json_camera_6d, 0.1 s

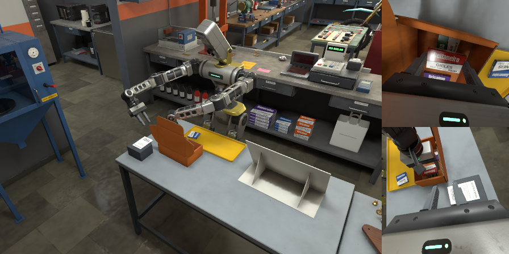R -286 -30 1634, 56 83 3, -62 45 -64, 34. L -109 104 1684, 3 83 56, 62 -46 64, 83. Base. Camera 1883, -3 -83 -56
{"right": {"position": [-0.286, -0.030, 1.634], "rotation": [0.544, -0.338, -0.768, -0.623, 0.450, -0.640], "gripper": 0.034}, "left": {"position": [-0.109, 0.104, 1.684], "rotation": [-0.785, -0.329, 0.525, 0.618, -0.457, 0.639], "gripper": 0.083}, "base": [0.000, 0.000, 0.000]}

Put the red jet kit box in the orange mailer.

{"right": {"position": [-0.286, -0.030, 1.634], "rotation": [0.544, -0.339, -0.768, -0.623, 0.450, -0.640], "gripper": 0.034}, "left": {"position": [-0.109, 0.123, 1.696], "rotation": [-0.783, -0.331, 0.527, 0.622, -0.453, 0.639], "gripper": 0.079}, "base": [0.000, 0.000, 0.000]}
